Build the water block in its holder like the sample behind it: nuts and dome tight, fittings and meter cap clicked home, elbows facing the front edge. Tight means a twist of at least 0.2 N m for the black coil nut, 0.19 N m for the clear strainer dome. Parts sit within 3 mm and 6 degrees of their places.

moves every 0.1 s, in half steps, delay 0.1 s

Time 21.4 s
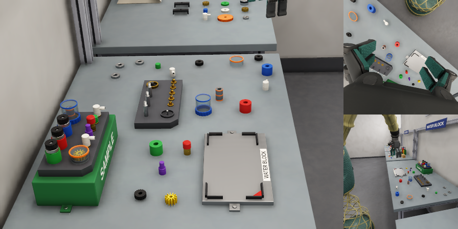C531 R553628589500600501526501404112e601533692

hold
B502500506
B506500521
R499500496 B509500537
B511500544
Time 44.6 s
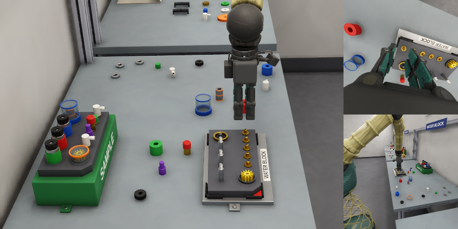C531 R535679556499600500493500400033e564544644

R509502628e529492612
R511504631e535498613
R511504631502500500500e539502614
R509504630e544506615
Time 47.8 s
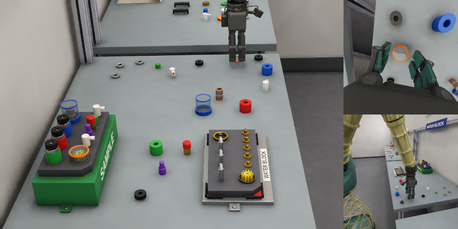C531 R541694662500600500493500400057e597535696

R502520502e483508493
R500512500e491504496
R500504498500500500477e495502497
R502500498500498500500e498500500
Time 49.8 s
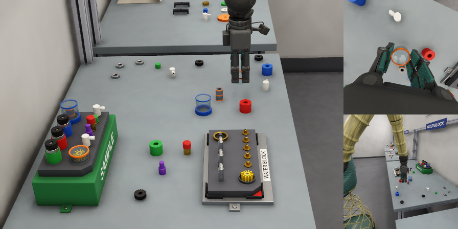C531 R538684604500600501495501400043e581527654

R490488367e474506415
R490488367500502502500e476508416
R490488367e480510415
R490490367
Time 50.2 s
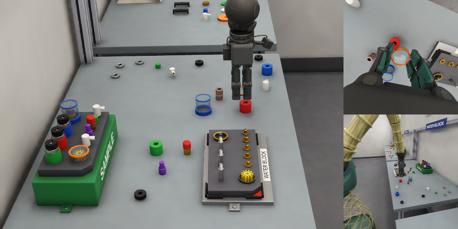C531 R536682575500600502494501400043e577528634

R490490367
R490492367
R490494367498500500500e483526419
R490494367e483530423
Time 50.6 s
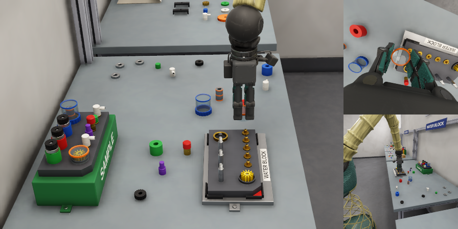C531 R534680546500600501494501400043e574533614

R487494369e488530418
R488496367e493532413
R490500367e493538413
R491504380e495538422
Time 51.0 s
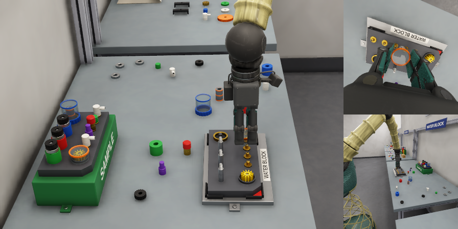C531 R532680517500600501494501400043e572540595

R492506398e497536432
R492508427e498530449
R495512454e496522467
R498512479e497514485
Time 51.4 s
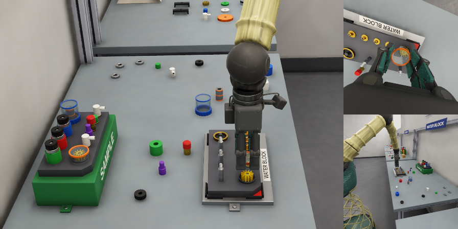C531 R531682500500600501494501400043e571547583

R499510496
hold
R500502502
hold
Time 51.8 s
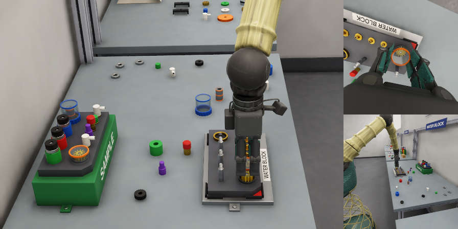C531 R531683500500600500494500400043e571548582

R500500500
hold
hold
R500504500
R500510500
